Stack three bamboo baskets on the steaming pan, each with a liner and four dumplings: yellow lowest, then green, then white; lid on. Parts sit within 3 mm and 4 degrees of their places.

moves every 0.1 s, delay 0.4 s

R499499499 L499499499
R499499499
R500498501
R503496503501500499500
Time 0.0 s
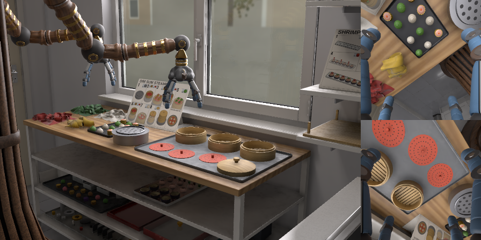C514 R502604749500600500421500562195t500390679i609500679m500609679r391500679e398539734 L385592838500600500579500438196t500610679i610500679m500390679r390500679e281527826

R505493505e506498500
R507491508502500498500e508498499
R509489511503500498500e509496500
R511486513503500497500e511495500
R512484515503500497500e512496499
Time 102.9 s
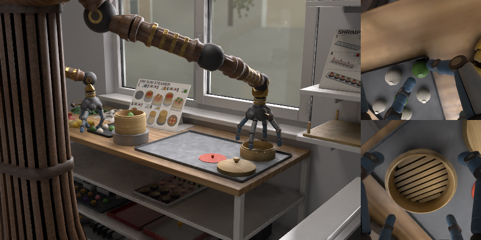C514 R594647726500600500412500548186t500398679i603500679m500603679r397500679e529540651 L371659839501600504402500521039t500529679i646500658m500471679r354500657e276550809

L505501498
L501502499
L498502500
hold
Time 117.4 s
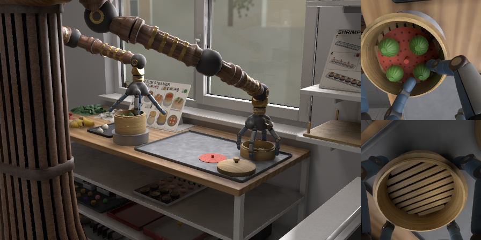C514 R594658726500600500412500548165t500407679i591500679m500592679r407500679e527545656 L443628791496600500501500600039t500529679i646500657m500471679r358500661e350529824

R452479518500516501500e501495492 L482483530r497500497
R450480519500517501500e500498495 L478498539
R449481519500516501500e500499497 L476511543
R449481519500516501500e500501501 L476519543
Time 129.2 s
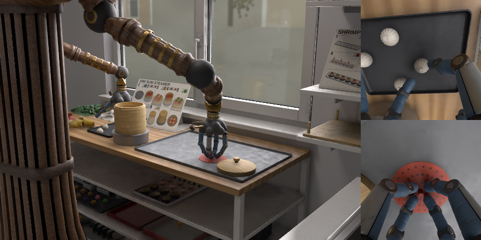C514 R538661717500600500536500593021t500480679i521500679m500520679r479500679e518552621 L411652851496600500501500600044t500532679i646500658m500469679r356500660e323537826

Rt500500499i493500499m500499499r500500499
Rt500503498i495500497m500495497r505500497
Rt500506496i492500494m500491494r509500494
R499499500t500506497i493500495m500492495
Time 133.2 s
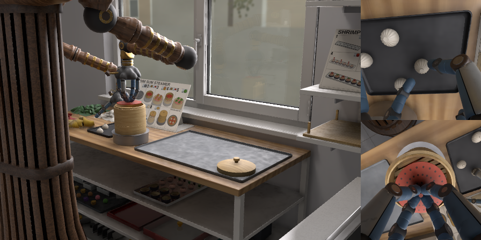C514 R432608790500600500535500594007t500487678i513499679m500514679r486500679e505546717 L411652851496600500501500600044t500532679i646500658m500469679r356500660e323537826

hold
hold
hold
R500505499
R500513498 L500500499
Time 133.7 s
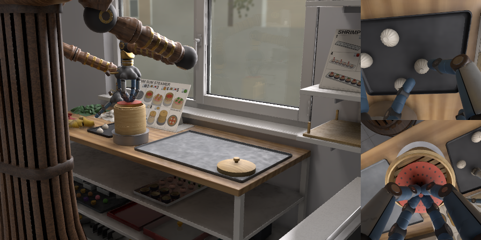C514 R432608790500600500535500594007t500487678i513500679m500514679r486500679e506546717 L411653852496600500501500600044t500532679i646500658m500469679r356500660e323537826

R500519498 L500504499
R501520498 L500510498
R500518498e498506497 L500514498
R500513499 L500515498
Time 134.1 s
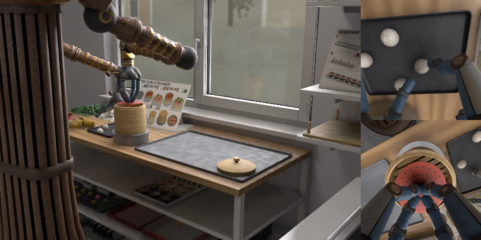C514 R432610790500600500535500594007t500487678i513500679m500514679r486500679e505548716 L411653852496600500501500600044t500532679i646500658m500469679r356500660e323537826

R500508499 L500511499501500500500
R500504499t500503499r506502497 L500506499
hold
hold
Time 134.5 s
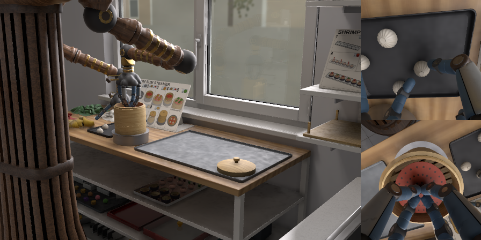C514 R432618790500600500535500594007t500487678i513500679m500514679r486499679e505551715 L411657851496600499501501600044t500532679i646500658m500469679r356500660e324540825

Rt500502499i494501497m500494497r505501498 Lt500497500m500503500r498500498
Rt500501500i498500499m500498499r502500499 Lt500495500m500506500
Rt500499500i501500500m500501500r499500500 Lt500495500
Rt500498500i501500500m500501500 Lt500495500m500506500r497500497
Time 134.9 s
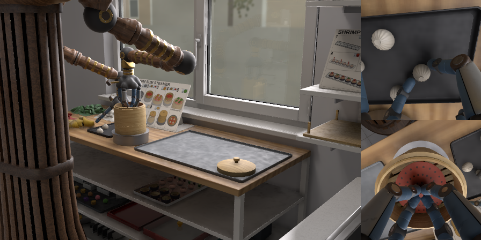C514 R432621790500600500535500594007t500487678i513500679m500514679r486500679e504552714 L411660851496600500501500600044t500532679i646500658m500469679r356500660e325542824

Rt500498500i502500500m500502500r498500500 Lt500495500m500506500
Rt500497500i502500500m500502500r498500500 Lt500497500m500506500
Rt500495500i506500500m500505500r495500500 Lt500498498i498500502m500505497r497500498
Rr496500500 Lt500498498i496500503r499500499
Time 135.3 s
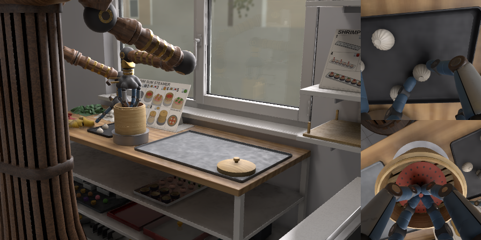C514 R432620790500600500535500594009t500487679i514499679m500515679r485500679e504552714 L411660851496600500501500600035t500528679i646500658m500473679r357500661e325542824

Rm500503500 Li496500504m500503497r501500500
Li496500503r503500502
R500498498t500499500 L500497499i495500504m500502499r505500504
R500489498 L500488499r505500504
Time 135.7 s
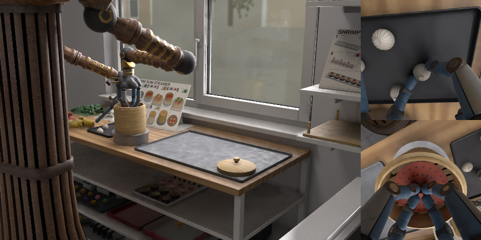C514 R432620790500600500535500594017t500482679i517499679m500518679r482500679e504552714 L411660851496600500501500600030t500526679i645500658m500476680r357500660e325542824

R501479497 L500477498i496500503e499487505
R508474492 L502464495e497479508
R518475484t500497500i502501499m500502499r498500499 L504454491e496476508
R529481474t500492500i508501499m500508499r492500499 L507450486e497477507
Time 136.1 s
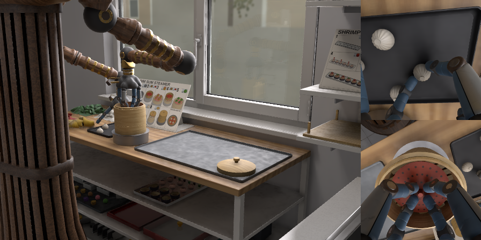C514 R432620790500600500535500594020t500480679i520499679m500520679r480500679e504552714 L411660851496600500501500600030t500526679i640500662m500476679r360500662e325542824

R538487467500499500500t500490500i510500500m500510500r490500500 L510451481e500477506
R542494464 L513455476e506477506
R542498464e524495453 L514457473
R541502464i502500500e520496452 L516460469
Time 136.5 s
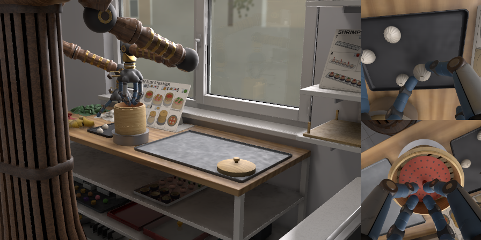C514 R437609785500600500535499594023t500478679i521500679m500521679r479500678e511547708 L412643849496600501501499600030t500526679i637500665m500476679r363500665e320530828

R540503465e517496451 L518463466
R540505465499499500500e515496449 L519468463499501501500
R541506465e512495449 L519470462
R541507465e509495449 L521474460
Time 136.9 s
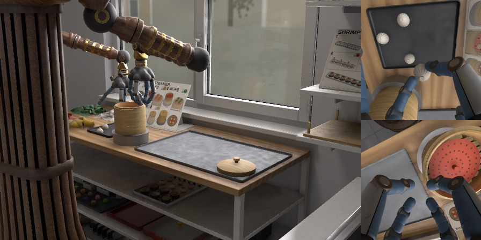C514 R453607772500600501534499594041t500470679i530500679m500530679r470500679e520546692 L417626840496600501501499600030t500525679i637500665m500476679r363500665e321522830

R540508465e506494450 L522478458
R539509465e503494450 L522484456
R540510465e500493452 L522489455
R540510466e498493454 L522497455
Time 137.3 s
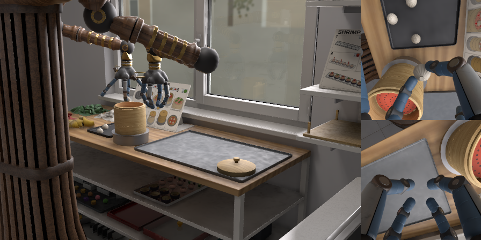C514 R471610757500600501533499594041t500469679i531500679m500530679r470500679e526544668 L425612825495600501501499600030t500525679i637500665m500476679r363500665e327515831

R539510466500499499500e496492456 L521504458
R538511466e494493458 L516509467500501499500
R538512466e493492461 L510510478
R538513467499500500500 L503506489
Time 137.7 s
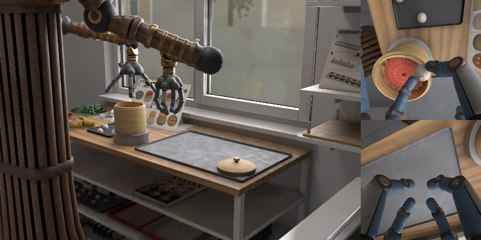C514 R489614742500600501533500594041t500469679i531500679m500530679r470500679e528542644 L435604806495600501501499600030t500525679i637500665m500476679r363500665e339512830

R538513467 L499501497499500500500
R538513467
R538514466500499499500 L499499500
R538515466e491493475
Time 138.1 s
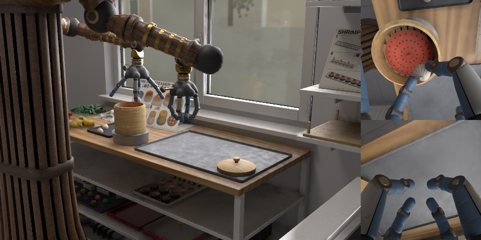C514 R506619727500600501532499595041t500469679i531500679m500530679r470500679e525538624 L443608791496600501502499600030t500525679i637500665m500476679r363500665e350516827

R538515466e492493479
R538516467e492497483
R537517468e492499485
R537518468
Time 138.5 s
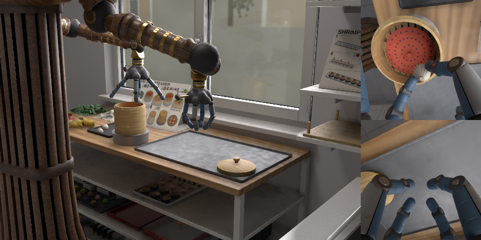C514 R523626712499600500531500595041t500469679i531500679m500530679r470500679e520536609 L443608791495600500502500600030t500525679i637500665m500476679r363500665e350516827

R537518467500499499500
R536519468
R534519470
R527516476e499503500
